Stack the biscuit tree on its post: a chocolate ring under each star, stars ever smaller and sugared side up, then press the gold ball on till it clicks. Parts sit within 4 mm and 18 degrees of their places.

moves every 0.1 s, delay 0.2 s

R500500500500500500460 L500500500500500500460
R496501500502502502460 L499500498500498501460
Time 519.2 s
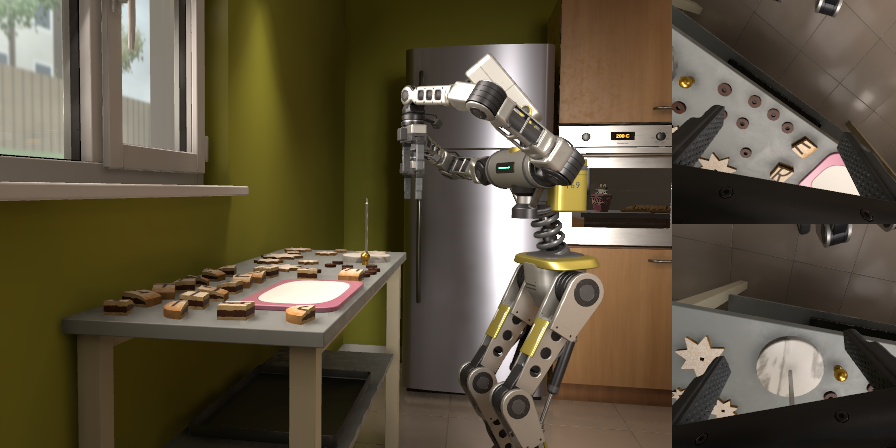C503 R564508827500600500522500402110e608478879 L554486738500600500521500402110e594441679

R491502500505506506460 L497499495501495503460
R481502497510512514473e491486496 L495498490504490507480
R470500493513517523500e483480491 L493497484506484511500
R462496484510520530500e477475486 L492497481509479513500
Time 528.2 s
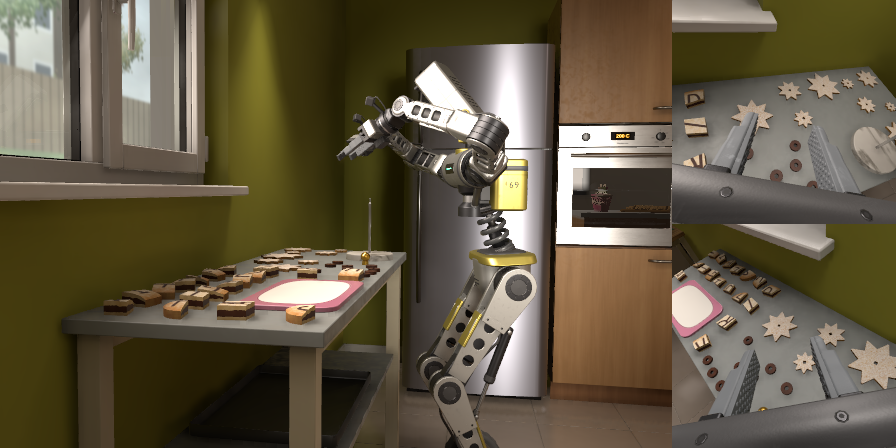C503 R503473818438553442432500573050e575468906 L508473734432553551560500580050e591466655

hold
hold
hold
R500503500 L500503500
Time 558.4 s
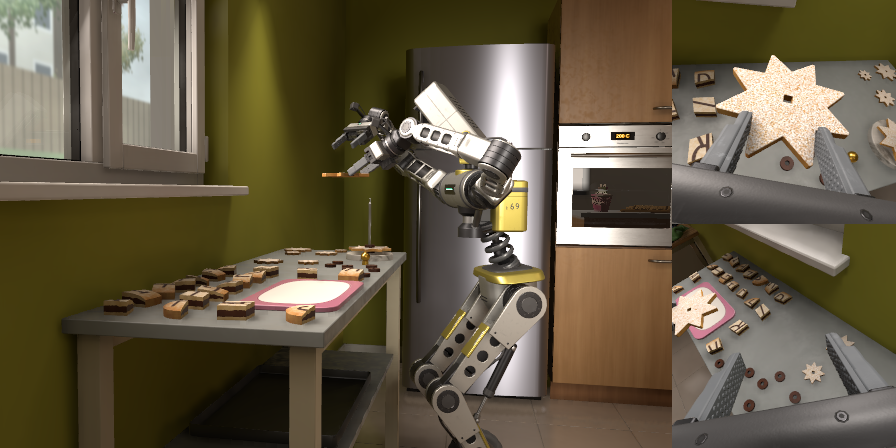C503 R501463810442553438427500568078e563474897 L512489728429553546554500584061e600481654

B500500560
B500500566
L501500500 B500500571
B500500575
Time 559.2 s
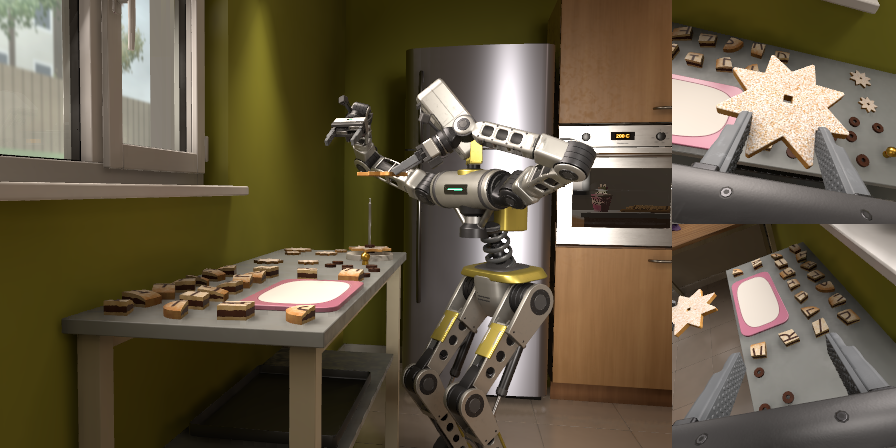C503 R499464765470553421407500536078e524473868 L540488692417553516519500598061e649481657

B500500582
B500500580
B500500577
B500500574
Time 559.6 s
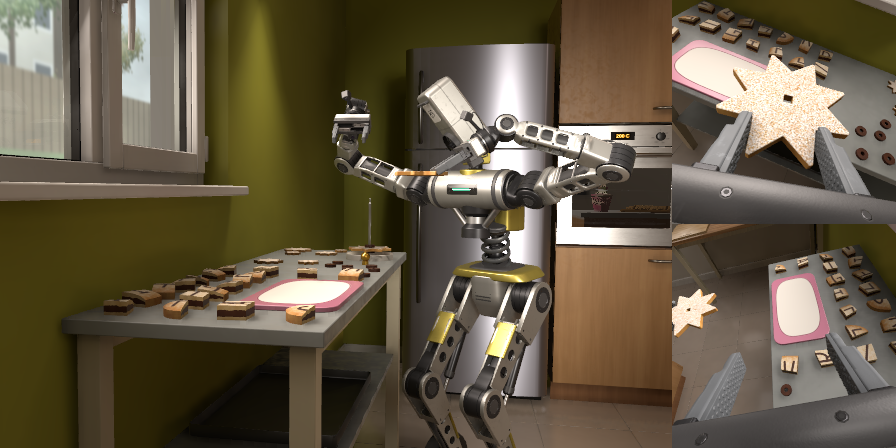C503 R507464736490553416401500512078e506473843 L564488676415553495494500600061e679481669

R500500501 B500500569
B500500564
B500500557
B500500551
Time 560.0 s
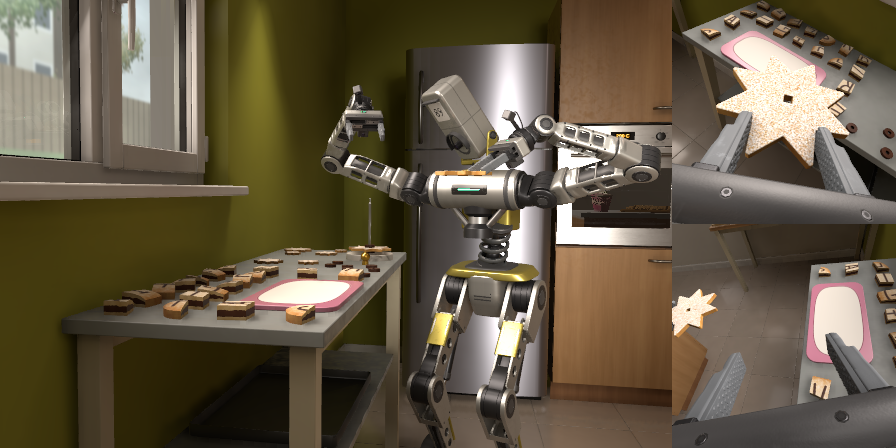C503 R520464713509553416401500489078e495473817 L589488667419553476472500596061e702481686

B500500543
B500500535
R499500501 L499500500 B500500527
B500500518
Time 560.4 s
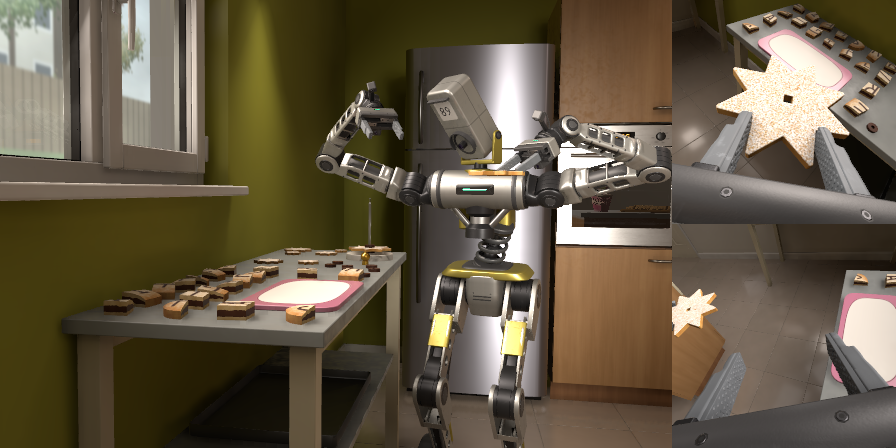C503 R532464699522553418403500474078e491473797 L608488665424553464457500590061e716481700

B500500509
R499500501 L499500500 B495500503
B484500500
B469500499
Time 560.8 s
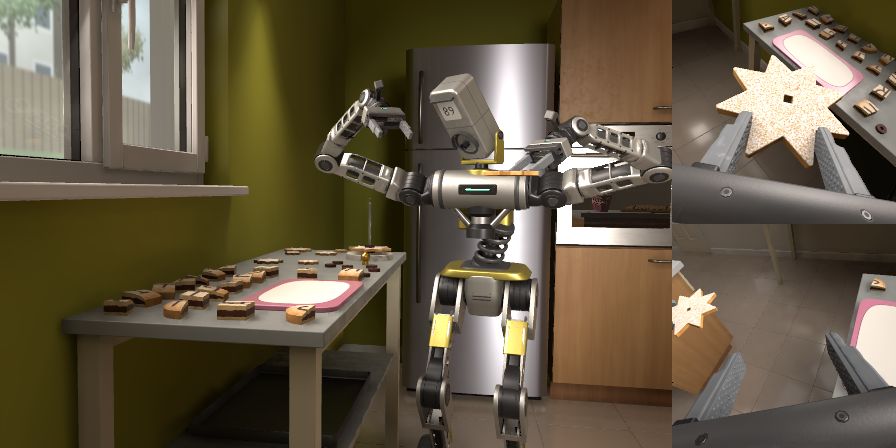C503 R537464694527553420405500468078e490473790 L614488664426553459452500588061e721481706

B455500500
R501498502 B446500500
B443500500
B446500500
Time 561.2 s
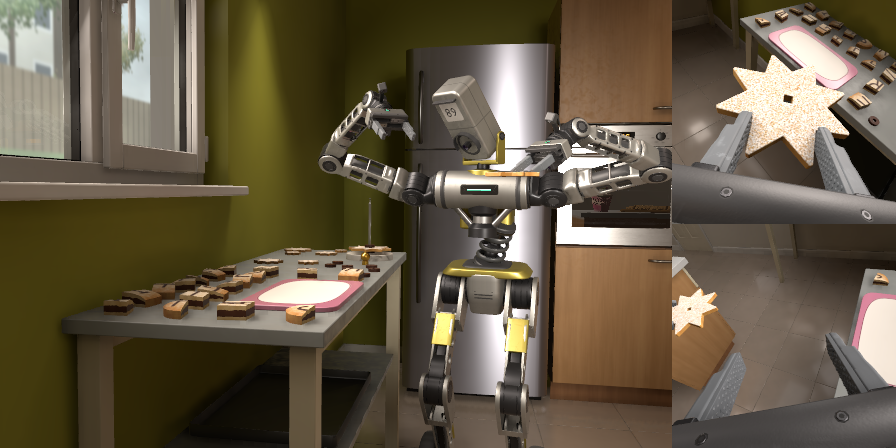C503 R541464705527553420405500468078e495474801 L618489675426553459452500588061e725481717

B454500500
B467500500
B482500500
B496500498
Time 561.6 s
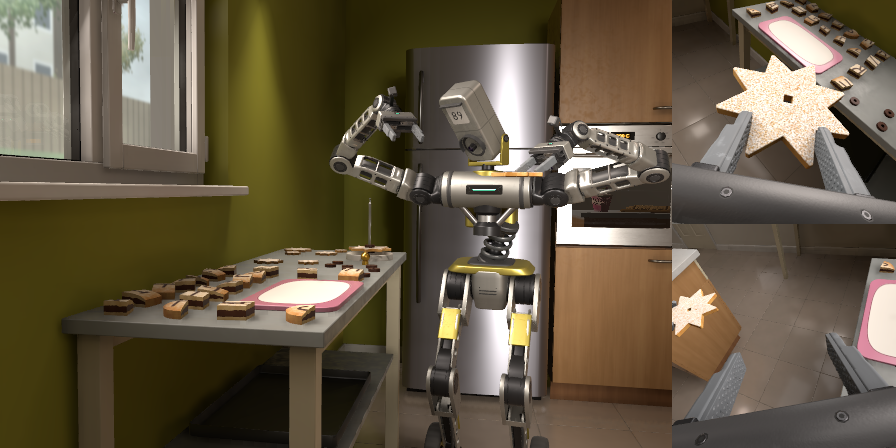C503 R550463728527553420405500468078e503474823 L627488697426553459452501588061e734481739

B502500491
B502500480
L499499501 B500500468
B499500458
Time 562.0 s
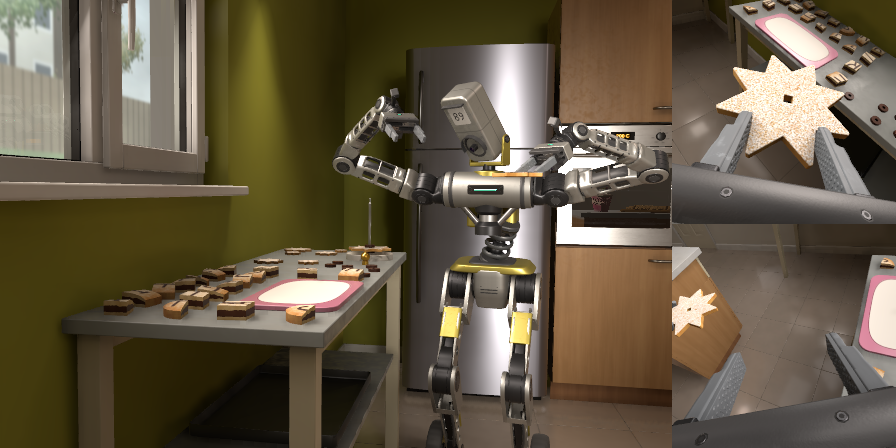C503 R550463732526553419405500469078e505474828 L627489701425553460453500588061e735481742

R499500501 L499500500500501500500 B499500449
B500500441
B500500434
L499499500 B500500428
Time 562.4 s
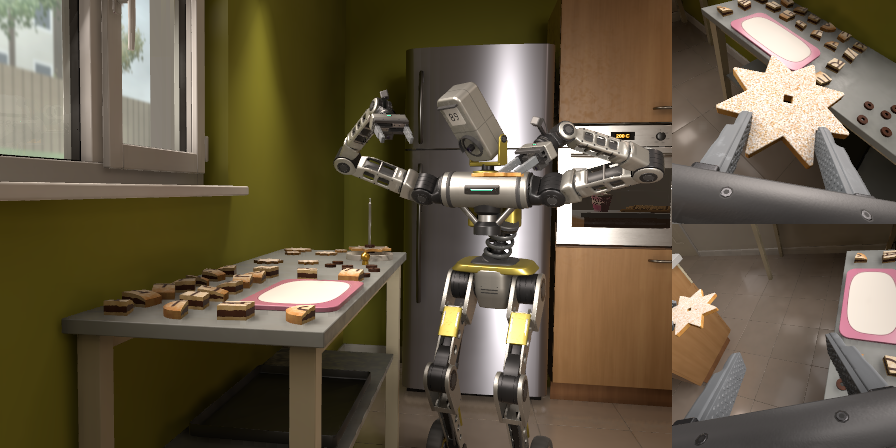C503 R540463742516553417402500481078e507474843 L613489702421553470464500593061e724481730

B500500424
B500500422
B500500421
R500500501 B500500421
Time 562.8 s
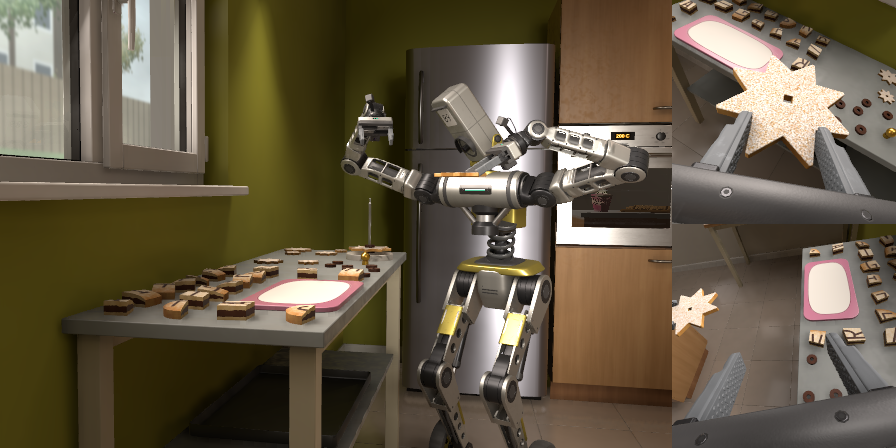C503 R526463763498553415400500502078e515474869 L588488708416553487485500599061e703481712

B500500422
B500500426
B500500431
R500500499 B500500438
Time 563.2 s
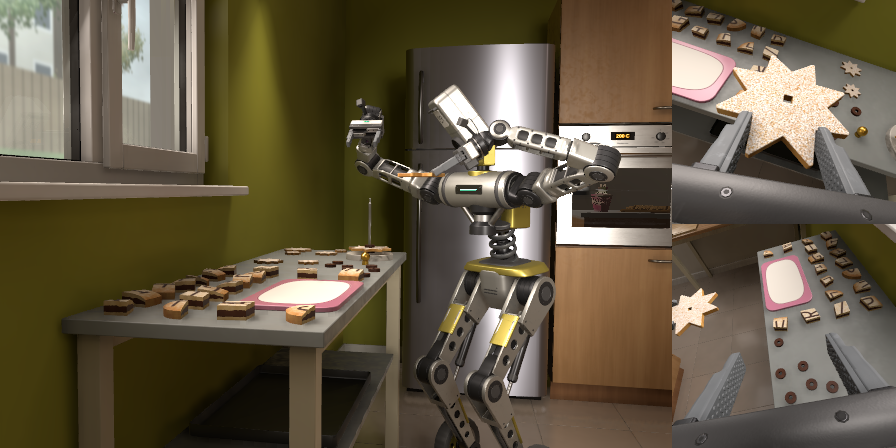C503 R516463790478553418403500526078e530474895 L564488722416553507509500600061e676481698

B500500445
B500500453
L501500499 B500500463
R500500499 B500500474
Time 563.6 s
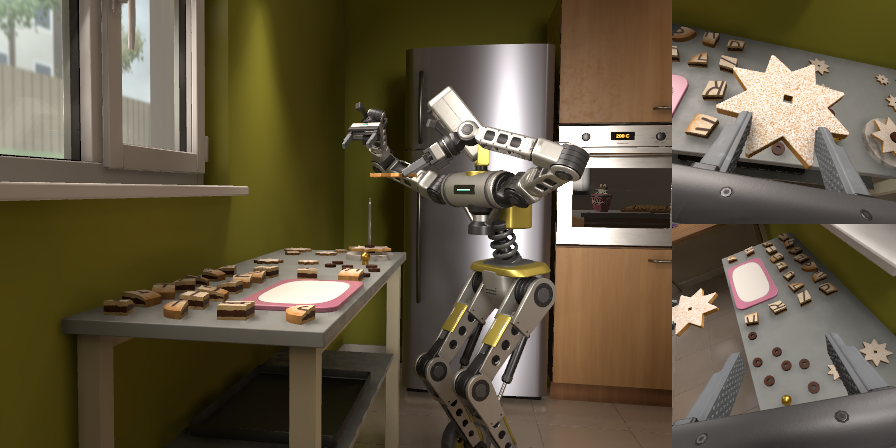C503 R512463812463553424410500544078e546474913 L546488736419553523528500596061e652481691

B500500485
R500500498 L501500499
hold
hold
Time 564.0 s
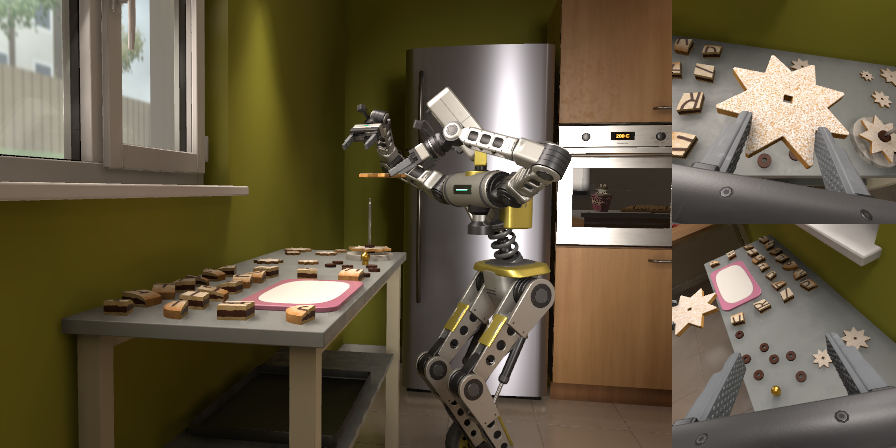C503 R512463822457553427414500551078e554474920 L540488744421553530536500593061e641481690

hold
R499508498500499500497
R497518495
R494532491501498499497
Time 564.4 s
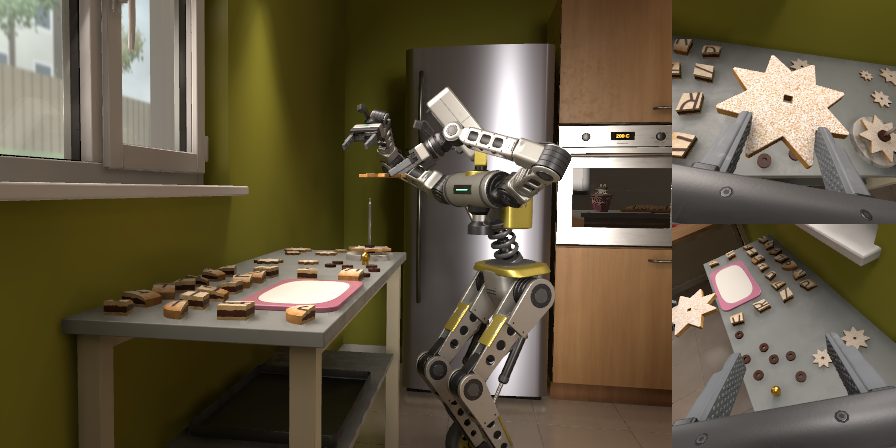C503 R512463822457553427414500551078e554473919 L540488743421553530536500593061e641481690

R493543488502496499500
R492549486502494499497
R491551485502493499500
R491552485502493499497e492511496
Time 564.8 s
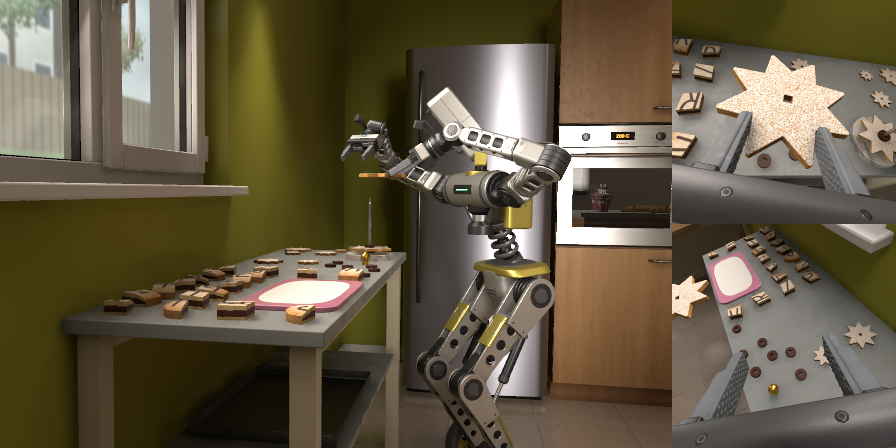C503 R510476818460555427412500548072e553478920 L540488743421553530536500593061e641481690

R491552485502492499500
R492551485502491499497
R492552485503490499500
R492551485503488499497
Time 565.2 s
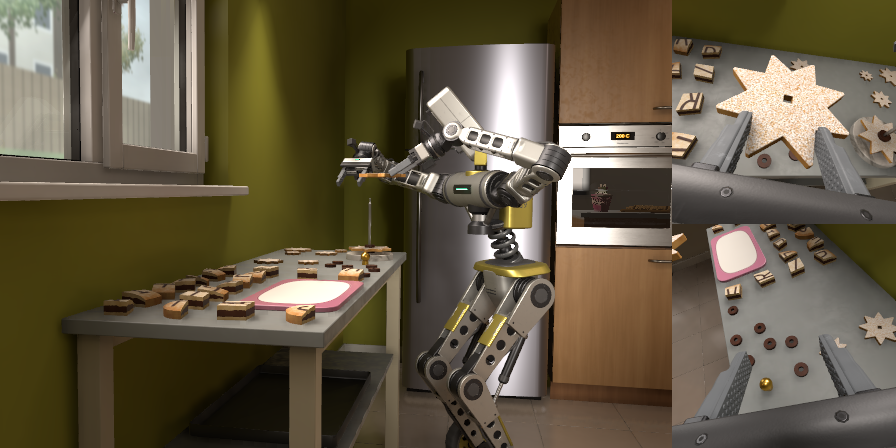C503 R506498812469558424408500538066e549483919 L540488743421553530536500593061e641481690

R492551486502488499500
R491551486502487500497e485518484
R492551485502486500500e484518480
R492550485502485500497
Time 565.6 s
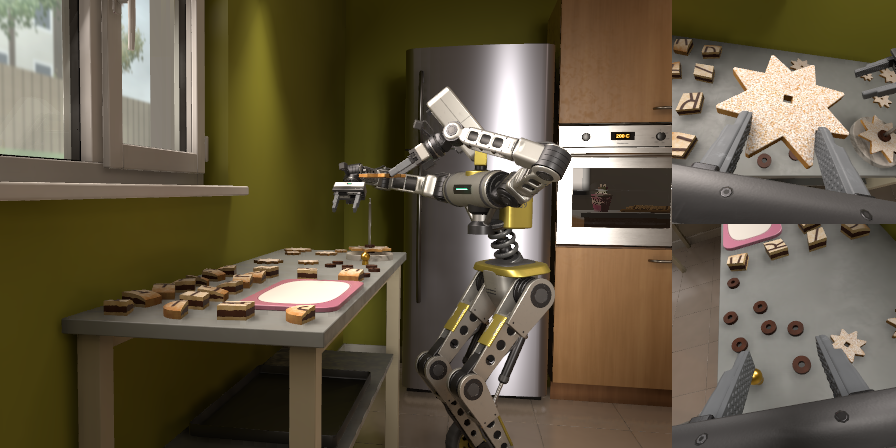C503 R503521805483561423402500522060e543491913 L540488743421553530536500593061e641481690

R493547487502485500500
R495535490502489501497
R497523493501493501500
R498510497501496501497
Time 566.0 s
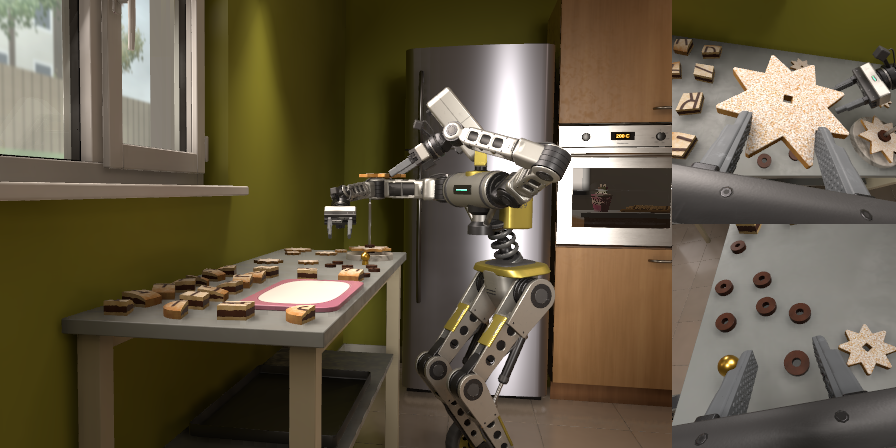C503 R499543799500563422400501500054e536500903 L540488743421553530536500593061e641481690

hold
R499499500500500500500
hold
R500500500
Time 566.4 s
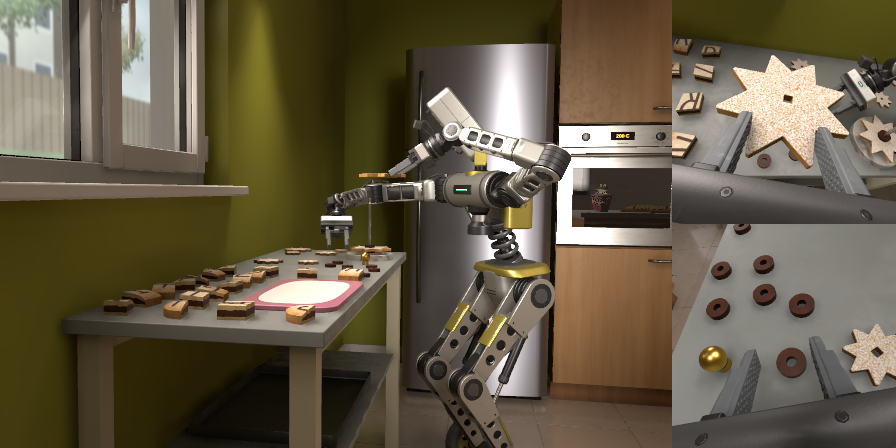C503 R498549797505564424400500493048e534504900 L540488743421553530536500593061e641481690

R500501500
R500505499
R500511496
R500521494
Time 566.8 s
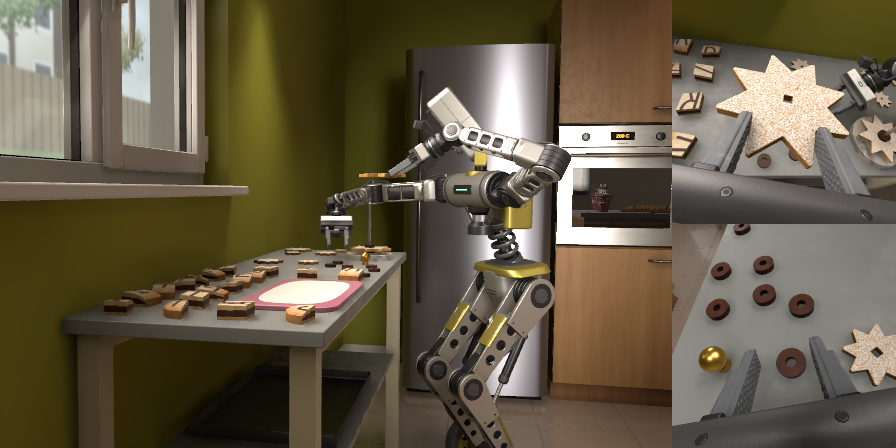C503 R498549797505564423400500493048e534504900 L540488743421553530536500593061e641481690

R500528493500500500497
R500524495
R501516498500500500497
R500507500
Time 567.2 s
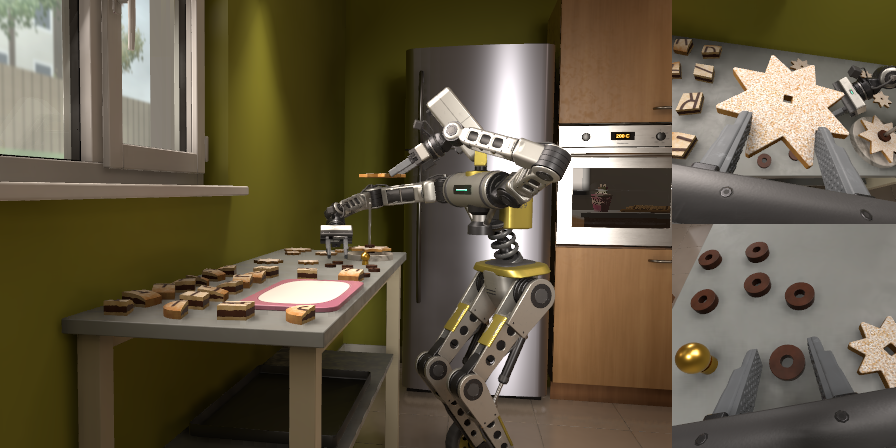C503 R498558795505564423400500493045e533508897 L540488743421553530536500593061e641481690

R500502500500500500497
R500500500
R500500500500500500497
hold
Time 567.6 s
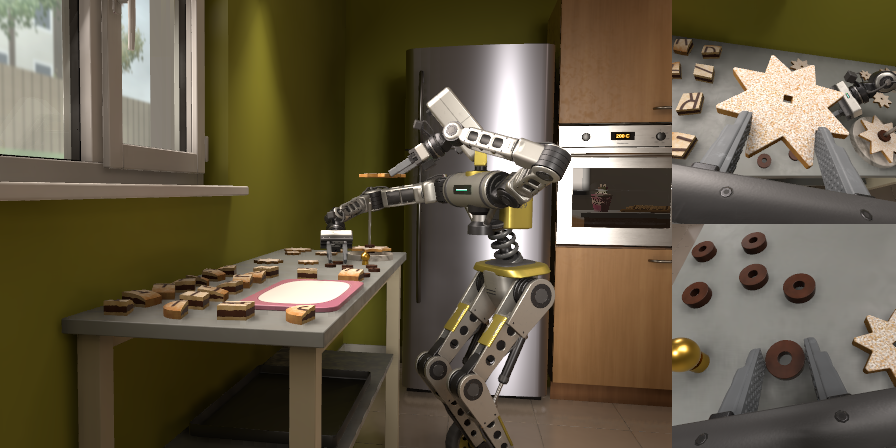C503 R498561794505564423400500493039e533510896 L540488743421553530536500593061e641481690

R500500500500500500497
hold
R500499500500500500497 L500500501
R500493501 L501501505500503500500
R500484503 L502502512500506500500
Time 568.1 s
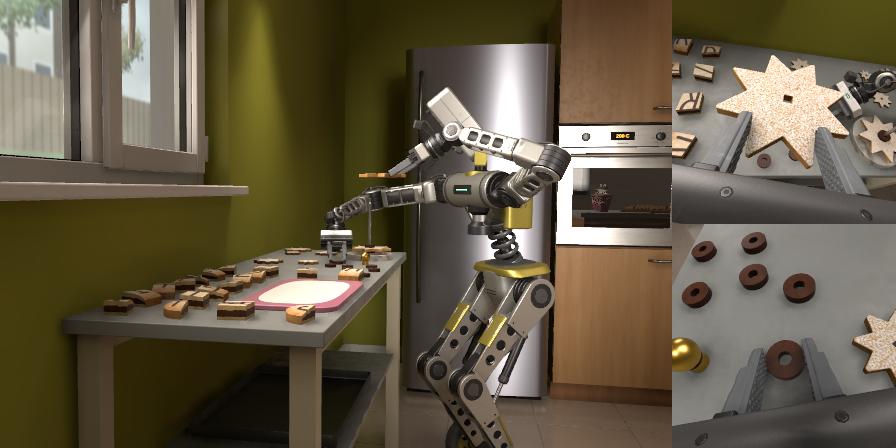C503 R498561794505564423400500493035e533510896 L540488743421553530536500593061e641481690

R500472511 L502503521501511500500
R499464520500499500500 L503505530500515500500
R499463530500498500500 L504506534500517500500
R499466537500497500500e513486525 L504506535500518500500
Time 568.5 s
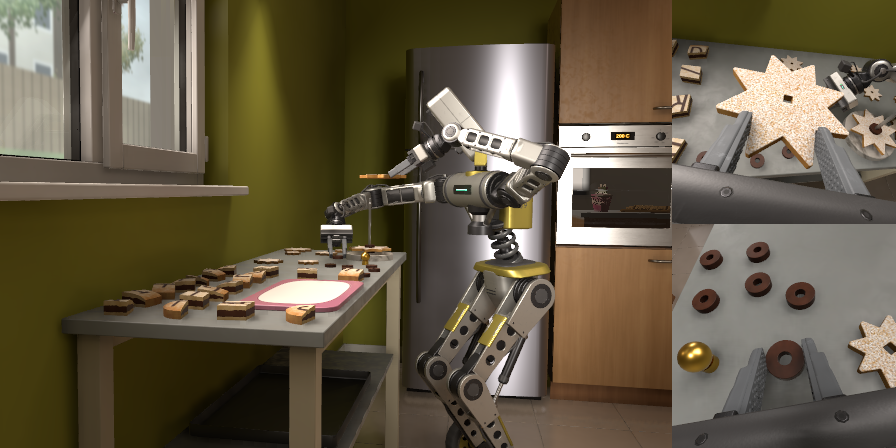C503 R498555796505564423400500493035e534507899 L540489748424553538544500590061e640481690

R500468540500497500500e515486526 L504506535500519500500
R500469540500497500500 L504505535501519501500
R503469540500497500500 L505506535501518500500
R507468538500497500500 L504505535500518500500e475495504
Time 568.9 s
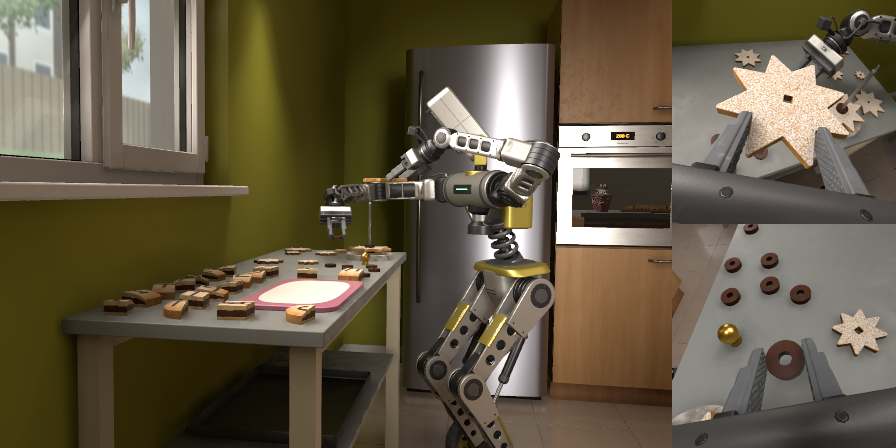C503 R498539811507564424400500490035e539501909 L542492763437554556566500575061e633480691

R512468537500497500500 L504506535500519500500e473496505
R516467536500497500500 L505506535500519500500
R520467533 L505506535500518500500
R524468531501498499500 L505505535500518501500
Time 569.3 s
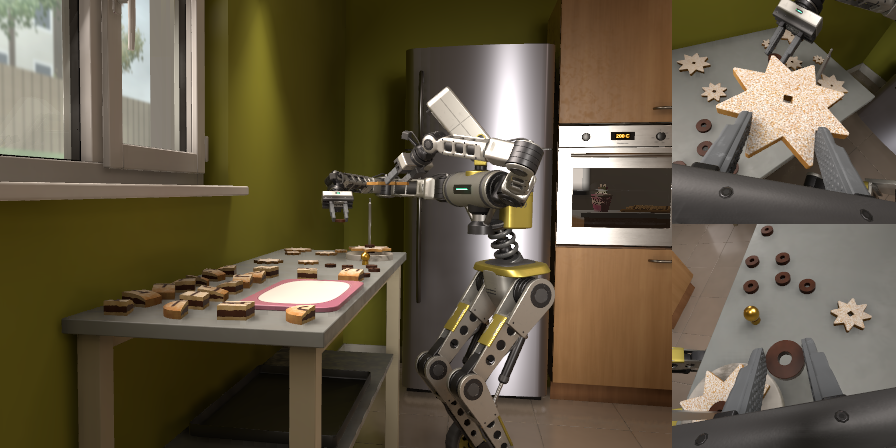C503 R501525828510564424401499486035e547497919 L544494779455553571584500553061e622478692

R528469529501497499500 L504506534501518501500
R529469528500497500500 L504506534501518500500
R529470527500497500500 L504506535500518500500
R528472524500497499500 L505506535500518500500
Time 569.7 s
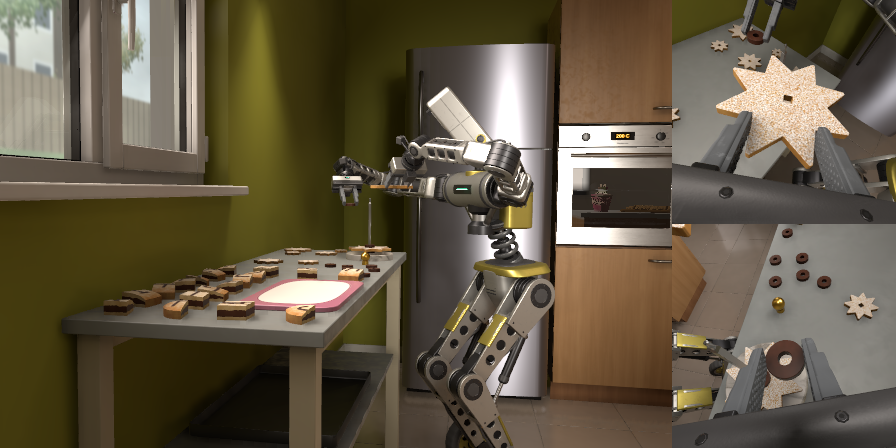C503 R511511842513564425401500483035e557495928 L546497794476553581596500528061e608480697

R521479518 L505506534500518500500e465505523
R513486511500499500500 L504506534501518500500e466505526
R506493505500499500500 L504506534501518500500
L504506531500517500500
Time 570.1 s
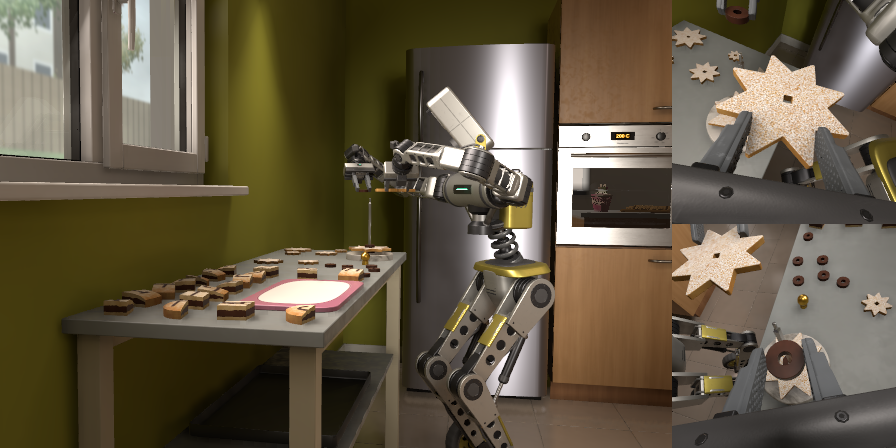C503 R523500852516564425402500480035e566495933 L548500809499553585600500501061e592482706

L503504523500512500500
L502502515500508500500
L501500507
L500500502
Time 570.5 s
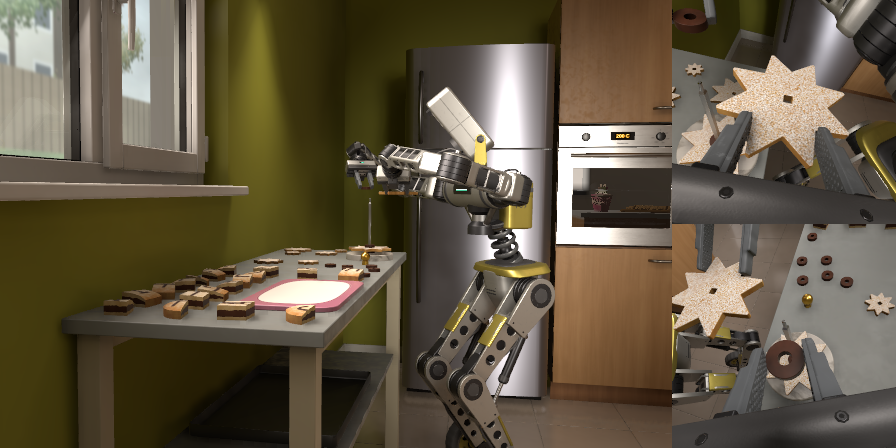C503 R524498853516564425402500479035e566495933 L550502822519553583597500477061e580485717

hold
R500500500
L499500500
R501500496 L494500502
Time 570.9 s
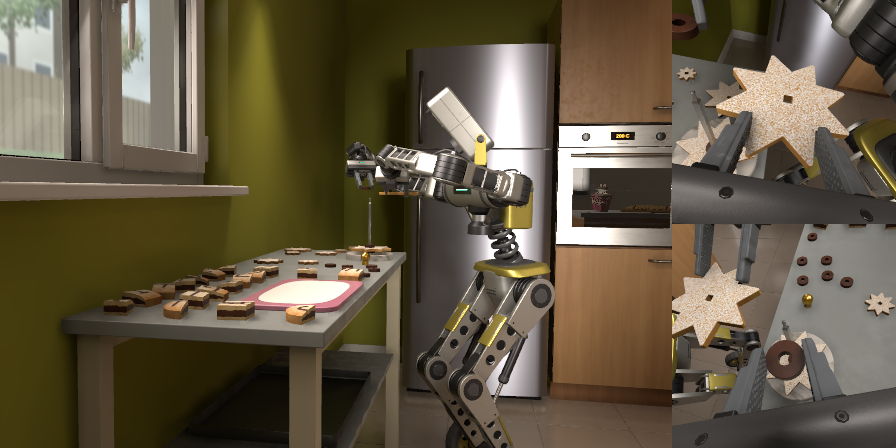C503 R524498853516564425402500479035e566495933 L550502824522553582597500474061e578485719

R502500491 L486500504
R504500483 L473500507
R505500476 L462500510501499500500
R506500473 L457500511
